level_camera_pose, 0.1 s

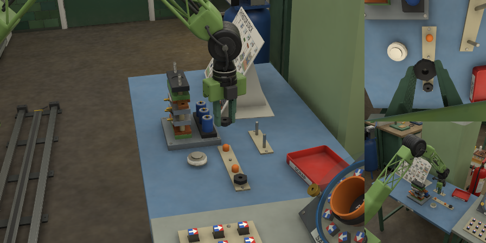R 86 677 1273, -1 100 0, 92 1 40, 34. Base. Camera 793, -2 46 89, 100 5 0
R522669568499600500592501540034 B500500500

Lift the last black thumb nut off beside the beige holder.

R524678565500600500597500526000
